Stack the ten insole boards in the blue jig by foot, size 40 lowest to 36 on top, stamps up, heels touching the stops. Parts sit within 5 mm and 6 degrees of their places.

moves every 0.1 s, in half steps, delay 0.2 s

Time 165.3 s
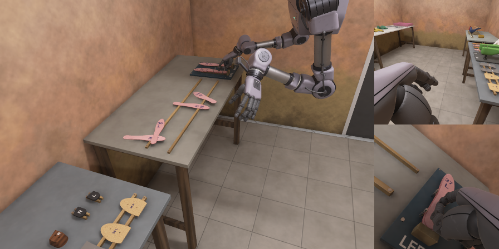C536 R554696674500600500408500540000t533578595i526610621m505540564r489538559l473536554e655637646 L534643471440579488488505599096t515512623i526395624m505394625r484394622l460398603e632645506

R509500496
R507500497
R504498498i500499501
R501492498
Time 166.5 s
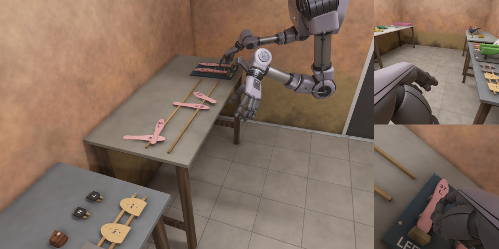C536 R556686673500600500408500540000t533578595i526611622m505540564r489538559l473536554e659632651 L534643471440579488488505599096t515512623i526395624m505394625r484394622l460398603e632645505

hold
Rt500498502i500499500
Rt499484516i500498501m500500502
Rt495460529i500496502m500501505r500501502l500500501
Rt488425527i499496502m500502507r500501505l500501503
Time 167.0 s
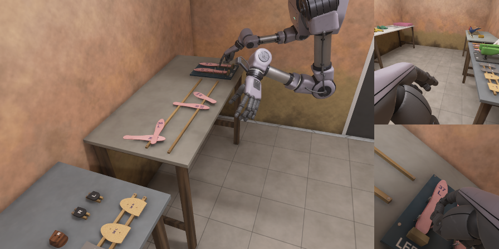C536 R556686673500600500408500540000t533575599i526610622m505540564r489538559l473536554e659632652 L534643471440579488488505599096t515512623i526395624m505394625r484394622l460398603e632645505

Rt487434515i500496502m500501506l500501504
Rt488454502m500502505r500501505l500501504
Rt492475496m500502504r500502503
hold
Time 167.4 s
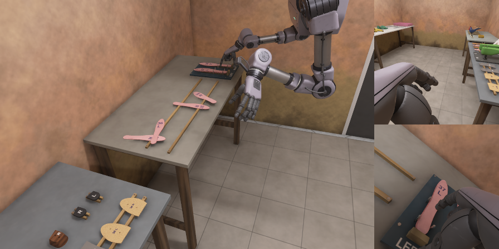C536 R556686673500600500408500540056t520502626i526606624m505542572r489539564l473537558e659632652 L534643471440579488488505599096t515512623i526395624m505394625r484394622l460398603e632645505

Rt498492498r500501501l500500501
Rt499496499
hold
R494498499501502503500t500508501i499493501
R484492495500502507500t500512501i499489501
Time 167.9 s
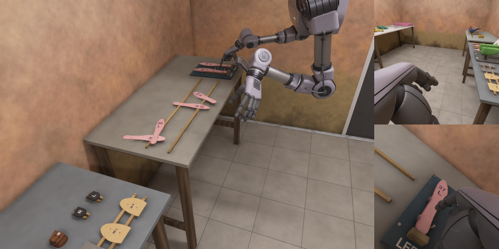C536 R556686673500600500408500540071t515488623i526605624m505544574r489540566l473537560e659632652 L534643471440579488488505599096t515512623i526395624m505394625r484394622l460398603e632645505

R469486489502506515500t500511501i499488501
R452478483504510524500t500509500i499489498
R442472477504512528500t500509495i499490493
R436470475505512531500t500510490i499490488
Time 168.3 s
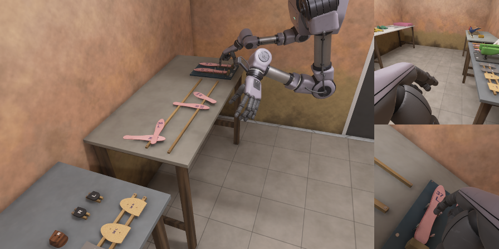C536 R551684671492600501410492543054t515499624i525593626m505544574r489540566l473537560e658634649 L534643471440579488488505599096t515512623i526395624m505394625r484394622l460398603e632645505

R431468475508512533500t500511486i499491486
R431470475509512531500t500504493i500496493
R431470475509512531500t500504494i500498496
R433470476509512531500t500502500i500498499
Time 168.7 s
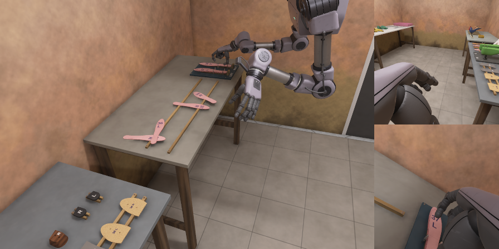C536 R535676666468595508419469550033t515513612i524578611m505544574r489540566l473537560e649643631 L534643471440579488488506599096t515512623i526395624m505394625r484394622l460398603e632645506

R434472477509512531500t500505500i499495499m500500498r500500498l500501498
R436474478509512531500t500500499i500500499m500499500r500499500l500501500
R443476478508510526500t500503498i500498499m500500499r500500499l500500499
R459482483506506517500t500499497i500502500m500500501r500500501l500500501
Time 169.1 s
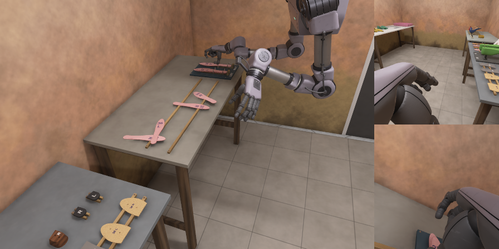C536 R520670661450584518434449554028t515517612i523575610m505544573r489540565l473538559e639646619 L534643471440579488488506599096t515512623i526395624m505394625r484394622l460398603e632645506

R476490490504504512500t500499498
Ri500502500l500500501
hold
hold
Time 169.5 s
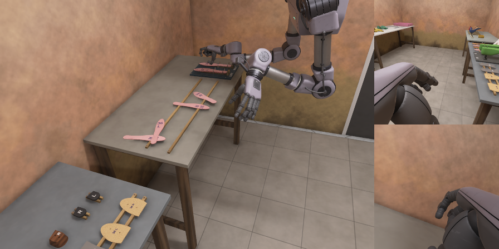C536 R514667659443579523440441555029t515516609i524577610m505544574r489540566l473538559e634647617 L534643471440579488488506599096t515512623i526395624m505394625r484394622l460398603e632645506

hold
B500501501
B503505508
B507513521
B512522536
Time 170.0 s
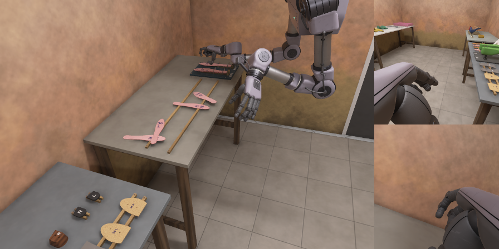C536 R514667659443579522440441554030t515515608i524577610m505544574r489540566l473538560e634647616 L534643470440579488487505599096t515512623i526395624m505394625r484394622l460398603e632645505

B515530549
R499500497 B519537561
B521542569
B522546575
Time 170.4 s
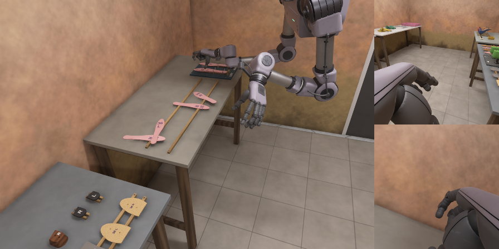C536 R496667636441579516434441547030t515515608i524577610m505544574r489540566l473538560e619647606 L538643451441579481476505597096t515512623i526395624m505394625r484394622l460398603e631645495

R499500497 B522547575
B522546575
B520542570
B517536560
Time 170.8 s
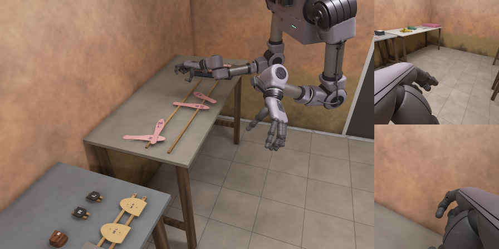C536 R474667594439579505427441534030t515515608i524577610m505544574r489540566l473538560e602647590 L549643420446579471459505591096t515512623i526395624m505394625r484394622l460398603e632645482

B515530549
B511521535
B507512521
hold
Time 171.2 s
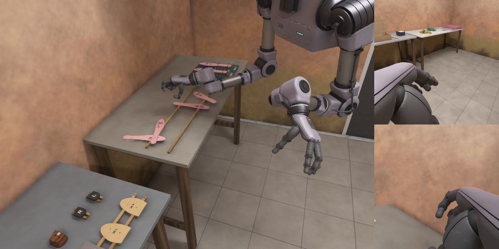C536 R460667550439579494422441521030t515515608i524577610m505544574r489540566l473538560e587647569 L566643393452579461443505582096t515512623i526395624m505394625r484394622l460398603e636645469

hold
hold
hold
hold
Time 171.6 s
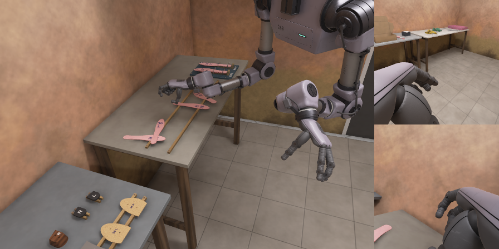C536 R458667541439579491421441517030t515515608i524577610m505544574r489540566l473538560e584647565 L569643388454579460440505580096t515512623i526395624m505394625r484394622l460398603e637645467

R495506497500500496500
R491514492500502488500
R483524485501504479500
R478534478500504472500
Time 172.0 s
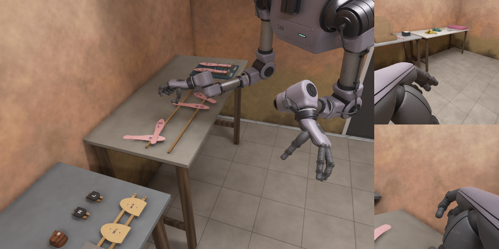C536 R458668541440580491420442518030t515515608i524577610m505544574r489540566l473538560e584647564 L569643388454579460440505580096t515512623i526395624m505394625r484394622l460398603e637645467

R473538475499502467500
R473542472498502464500
R472542474500504465500
R473542475500504465500
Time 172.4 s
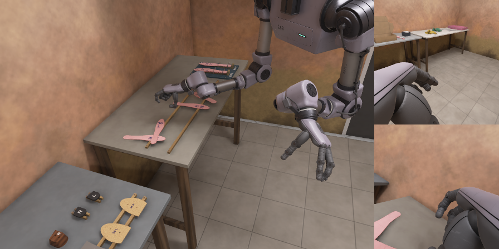C536 R454676537458591492410460520030t515515608i524577610m505544574r489540566l473538560e573647554 L569643388454579460440506580096t515512623i526395624m505394625r484394622l460398603e637645467

R473542475498504464500
R473542475497504466500
R473540475497504466500
R477538477498504468500
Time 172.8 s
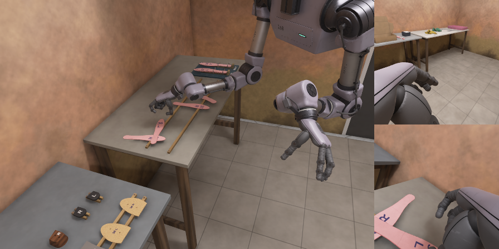C536 R450684532479597492404482522030t515515608i524577610m505544574r489540566l473538560e562645549 L569643388454579460440506580096t515512623i526395624m505394625r484394622l460398603e637645467

R480528483498502476500
R487520490499502483500
R493510496
hold
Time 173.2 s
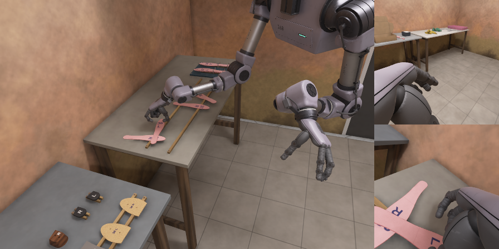C536 R445693527502599490403505525030t515515608i524577610m505544574r489540566l473538560e547639543 L569643388454579460440505580096t515512623i526395624m505394625r484394622l460398603e637645467

hold
hold
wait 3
R502498501
hold
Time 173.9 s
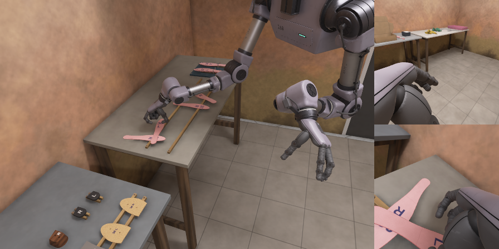C536 R445693526504599490403507525030t515515608i524577610m505544574r489540566l473538560e546638543 L569643388454579460440505580096t515512623i526395624m505394625r484394622l460398603e637645467

hold
hold
R499510502
R499520502
R500534500
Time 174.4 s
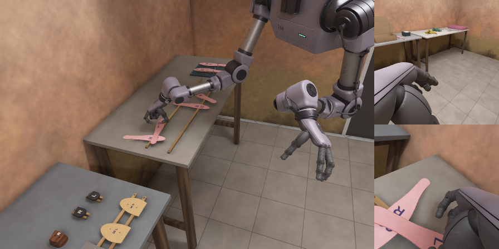C536 R445694526504599490403507525030t515515608i524577610m505544574r489540566l473538560e546638543 L569643388454579460440505580096t515512623i526395624m505394625r484394622l460398603e637645467

R500542500
R500540500
R499534502
R500522500
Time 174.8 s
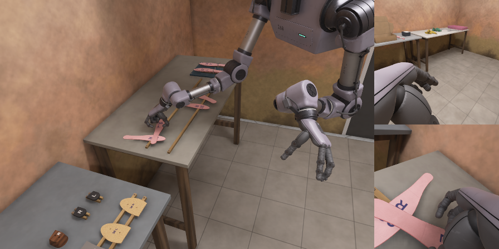C536 R445702527504599490403507525030t515515608i524577610m505544574r489540566l473538560e545638543 L569643388454579460440505580096t515512623i526395624m505394625r484394622l460398603e637645467

R500512500
hold
hold
hold
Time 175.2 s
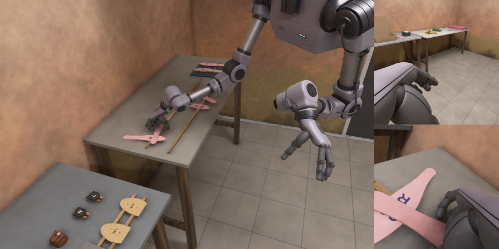C536 R445705527504599490403507525030t515515608i524577610m505544574r489540566l473538560e544637543 L569643388454579460440505580096t515512623i526395624m505394625r484394622l460398603e637645467

Rt500503500i500497500
Rt500505500i499495500
hold
Rt500505500i500495500
Rt500504500i500495500
Ri500495500
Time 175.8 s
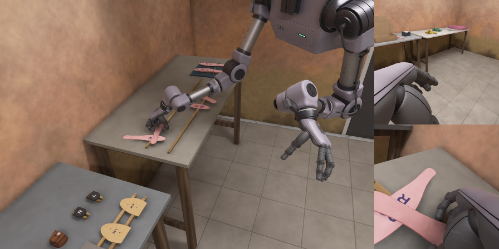C536 R445705527504599490403507525023t515520608i523573609m505544574r489540566l473538560e544637543 L569643388454579460440505580096t515512623i526395624m505394625r484394622l460398603e637645467

Rt500501499i500498499l500500499
Rt501504499i500495498m500500497r500500497l500500497
Rt501507498i500493497
Rm500500497r500500497
R502500501m500500497r500500497l500500498
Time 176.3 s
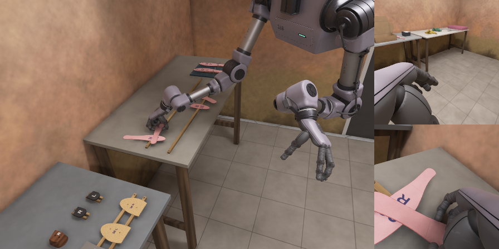C536 R445704527504599490403506525020t516522608i523570609m505544572r489540564l473538557e544637543 L569643388454579460440505580096t515512623i526395624m505394625r484394622l460398603e637645467

R502496501t500503500i500497500m500500497l500500498
R502484501m500500497r500501497l500500498
R500464500l500501498
R502448501500496500500
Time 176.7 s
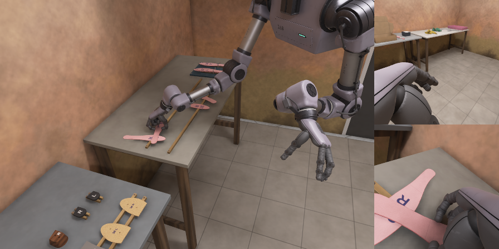C536 R445703527504599490403507525018t516523608i523568609m505544568r489540560l473538555e545638543 L569643388454579460440505580096t515512623i526395624m505394625r484394622l460398603e637645467

R504440505503494502500
R509444512508488507500m500500499
R514454520512482512500m500500498
R519466527515476514500r500501499l500501499
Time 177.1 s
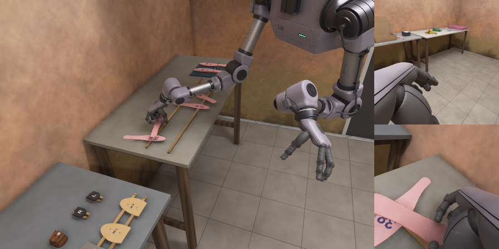C536 R445691528502600492402503521018t516523608i523568609m505544567r488541559l473539554e548639544 L569643388454579460440505580096t515512623i526395624m505394625r484394622l460398603e637645467

R519470530517472517500
R521472531516472519500
R522474530515472518500m500501499r500500499
R522472530514472520500
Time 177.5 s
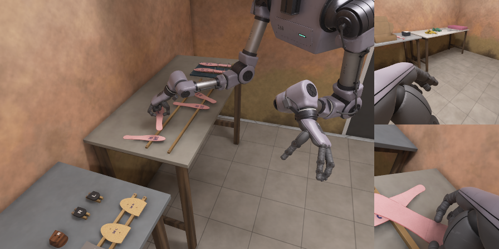C536 R448685533492600502400492504018t516523608i523568609m505544566r488542558l472540553e555642548 L569643388454579460440505580096t515512623i526395624m505394625r484394622l460398603e637645467

R521472531513472522500
R523472532511472521500
R523474532511472521500
R520472533510472522500
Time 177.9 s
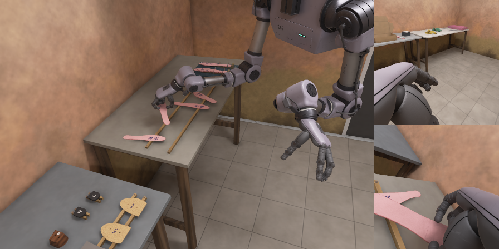C536 R453679540476597509404478483018t516523608i523568609m505545565r488542558l472540553e564646556 L569643388454579460440505580096t515512623i526395624m505394625r484394622l460398603e637645467

R522474534507472523500
R522474534504472524500
R522474534504472524500
R520474533504472524500
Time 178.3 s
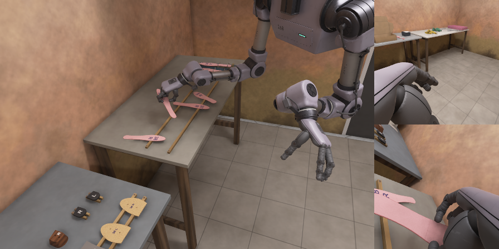C536 R457672548457590508416463460018t516523608i523568609m505545565r488542558l472540553e576646574 L569643388454579460440505580096t515512623i526395624m505394625r484394622l460398603e637645467

R520474533504472524500
R517478529501476522500
R513484522500482516500
R507490511499490509500
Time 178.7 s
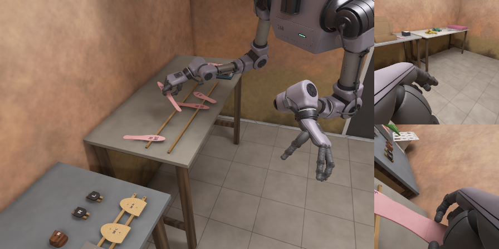C536 R461667554442581500433452444018t516523608i523568609m505545565r488542558l472540553e581641592 L569643388454579460440505580096t515512623i526395624m505394625r484394622l460398603e637645467

hold
hold
hold
B500498496
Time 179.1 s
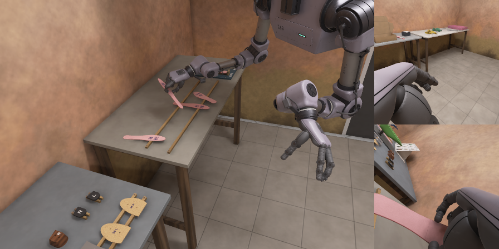C536 R461665555439579498437449441018t516523608i523568609m505545565r488542558l472540553e582639597 L569643388454579460440505580096t515512623i526395624m505394625r484394622l460398603e637645467

B500491486
B500482472
B501474458
R500500504 B501466444
B500460434
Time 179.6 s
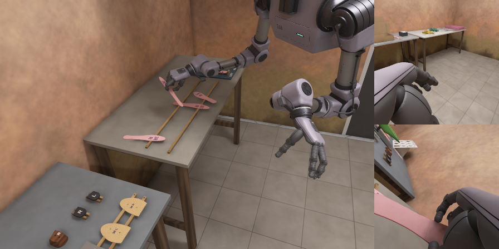C536 R462665567439579501434449445018t516523608i523568609m505545565r488542558l472540553e586639604 L561643395452579462444506583096t515512623i526395624m505394625r484394622l460398603e631645471

B500455426
B500454425
B500453424
B500457429
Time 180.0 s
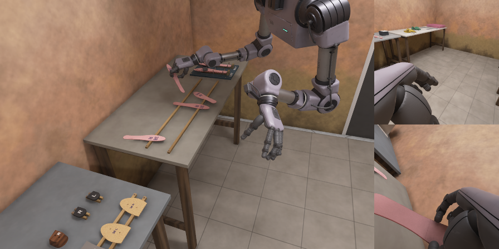C536 R470666611440579513425449458018t516523608i523568609m505545565r488542558l472540553e600639624 L534643422445579472461506592096t515512623i526395624m505394625r484394622l460398603e617645484

B500460434
B500466443
B500474457
B501483471
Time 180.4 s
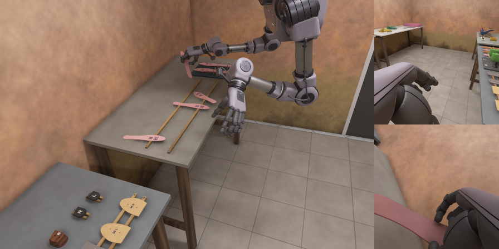C536 R488665655444579524418449474018t516523608i523568609m505545565r488542558l472540553e616639640 L512643457441579484481506598096t515512623i526395624m505394625r484394622l460398603e606645500

B501492486
hold
hold
hold
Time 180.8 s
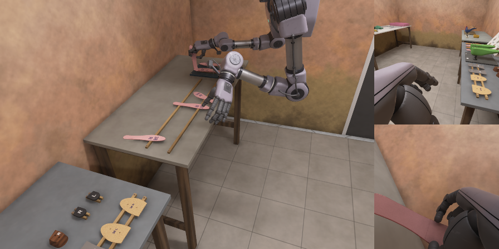C536 R496665669446579529416449481018t516523608i523568609m505545565r488542558l472540553e621639644 L506643470440579488488505599096t515512623i526395624m505394625r484394622l460398603e603645504

hold
hold
hold
R507504504498494496500
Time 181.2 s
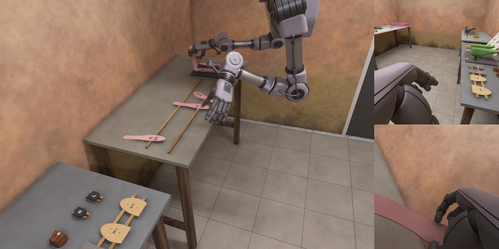C536 R496665668446579529416449480018t516523608i523568610m505545565r488542558l472540553e621639643 L506643469440579488488505599096t515512623i526395624m505394625r484394622l460398603e604645504

R513510510495488492500
R522516518494480487500
R527520521490472482500
R531524523490468478500
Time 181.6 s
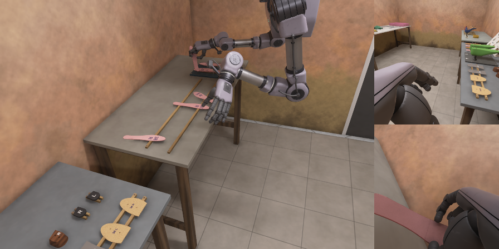C536 R498667670447581524416452477018t516523608i523568610m505545565r488542558l472540553e623634651 L506643469440579488488505599096t515512623i526395624m505394625r484394622l460398603e604645504

R532526524491468476500
R532526521491468476500m500500501r500500501
R532526521491466476500
R532524521494466475500m500499502l500499501
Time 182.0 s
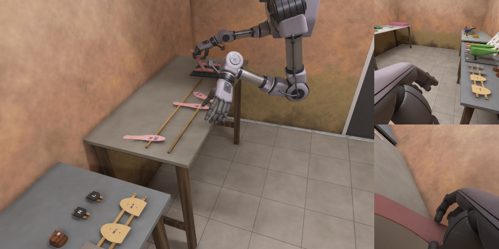C536 R503672673455589510416461463018t516523608i523568610m505545565r488542558l472540553e624623667 L506643470440579488488505599096t515512623i526395624m505394625r484394622l460398603e604645504

R530524520496468476500r500499501
R530526520497468475500r500499502
R528524519497468475500m500500501l500500501
R529524517499468474500
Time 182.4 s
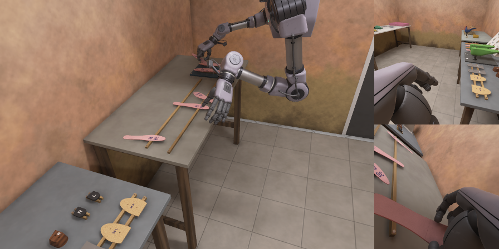C536 R512678678472596497422475443018t516523608i523568610m505544567r488541559l473539554e617613679 L506643469440579488488505599096t515512623i526395624m505394625r484394622l460398603e604645504

R531526519501468475500
R531528519503468476500
R529526517504468477500
R524526514505474480500
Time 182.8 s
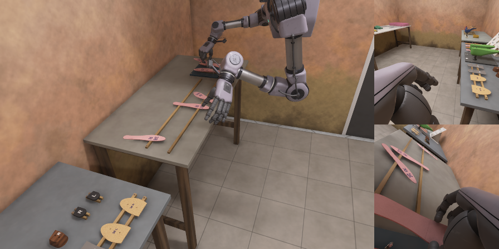C536 R519684681490599492434488426018t516523608i523568610m505544568r488541560l473539554e608617677 L506643469440579488488506599096t515512623i526395624m505394625r484394622l460398603e604645504

R517524510505480484500
R510524506
R503524502502496497500
R500528500501500498500m500500499r500501499l500500499
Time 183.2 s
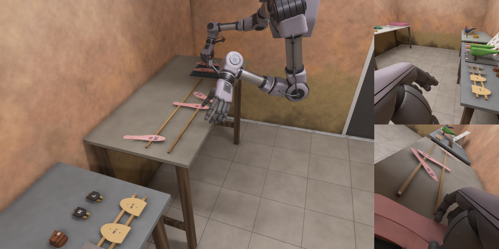C536 R523688684503600494446497416018t516523608i523568610m505544568r488541560l473539554e602620674 L506643469440579488488506599096t515512623i526395624m505394625r484394622l460398603e604645504

R498530499r500501498
R500528500m500500498
R503526499l500500499
R504520498
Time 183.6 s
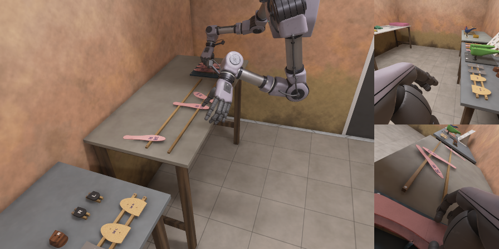C536 R524695684505600495448498415018t516523608i523568610m505544567r488542559l473539554e597624671 L506643469440579488488506599096t515512623i526395624m505394625r484394622l460398603e604645504

R507514497
R508508498
R505502499
hold
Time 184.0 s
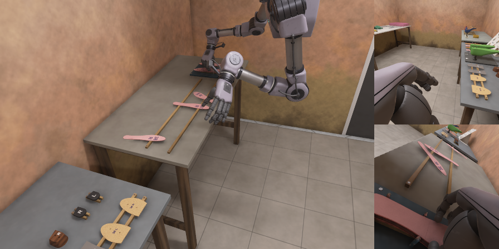C536 R525699684505600495448498415018t515523608i523568610m505544566r488542558l473539553e597625669 L506643469440579488488505599096t515512623i526395624m505394625r484394622l460398603e604645504

R505502499
hold
Rm500500501l500500501
Rr500500501
Rt501500500i500500499m500500503r500499502l500500502
Rt500495500i500505500m500500506r500499505l500499504
Rt500492501i501509500m500500506r500498507l500499505
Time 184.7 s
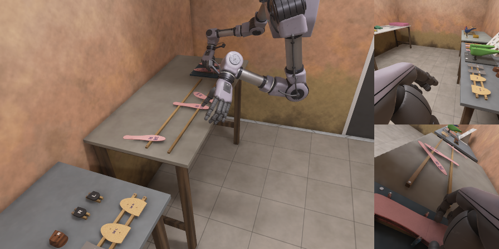C536 R525699684505600495447498415018t515523608i523568610m505544566r488542559l473539554e598625669 L505643470440579488488505599096t515512623i526395624m505394625r484394622l460398603e604645504

Rt500492501i501509500m500500506r500499505
Rt500496500i500505500m500500503
Rr500500501l500500501
hold
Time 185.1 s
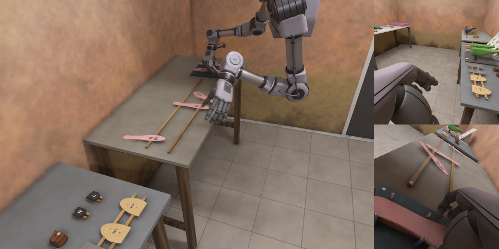C536 R526699684505600495448498415029t515516609i524576609m505544573r489540565l473538558e598625669 L506643469440579488488506599096t515512623i526395624m505394625r484394622l460398603e604645504

hold
R500496500
R500490500
R500474500
R498458499
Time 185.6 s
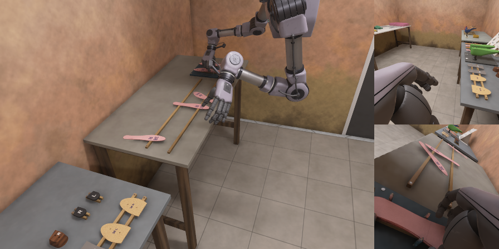C536 R525698684505600495448498415030t515515609i524578609m505544574r489540566l473538559e598625670 L506643469440579488488505599096t515512623i526395624m505394625r484394622l460398603e604645504

R491446488501502505500
R481444473502506513500
R471450452501508522500
R461458437501512529500
